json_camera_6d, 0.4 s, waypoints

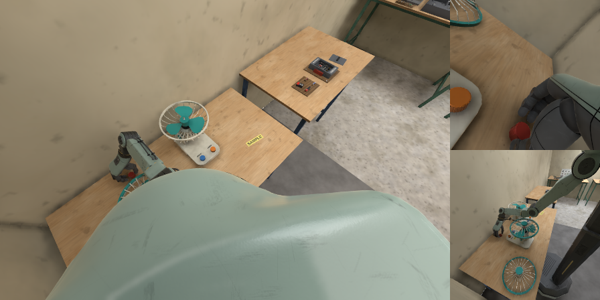R -518 135 926, 0 46 89, -81 51 -27, 40, tips 20 26 149, 30 86 150, 8 86 150, -14 48 80. Base. Camera 915, 0 -46 -89
{"arm": {"position": [-0.518, 0.135, 0.926], "rotation": [0.581, 0.722, -0.376, -0.814, 0.515, -0.270], "gripper": 0.040, "thumb": [0.020, 0.026, 0.149], "index": [0.030, 0.086, 0.150], "middle": [0.008, 0.086, 0.150], "ring": [-0.014, 0.048, 0.080]}, "base": [0.000, 0.000, 0.000]}

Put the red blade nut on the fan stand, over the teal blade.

{"arm": {"position": [-0.518, 0.138, 0.931], "rotation": [0.581, 0.723, -0.374, -0.814, 0.514, -0.270], "gripper": 0.041, "thumb": [0.020, 0.027, 0.148], "index": [0.030, 0.086, 0.150], "middle": [0.008, 0.086, 0.150], "ring": [-0.014, 0.048, 0.080]}, "base": [0.000, 0.000, 0.000]}
